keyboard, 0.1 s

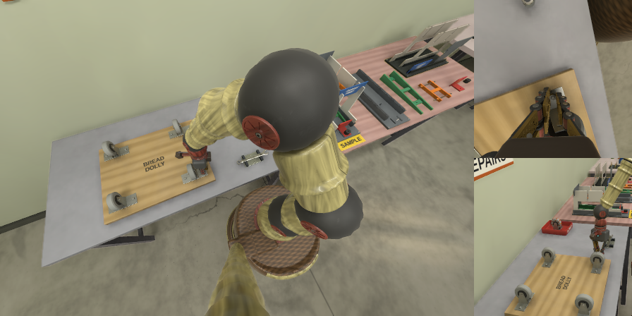R -167 747 284, -8 100 -2, 9 -1 -100, 12. Camera 796, 0 91 43, 100 0 0

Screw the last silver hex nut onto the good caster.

> e4 z10
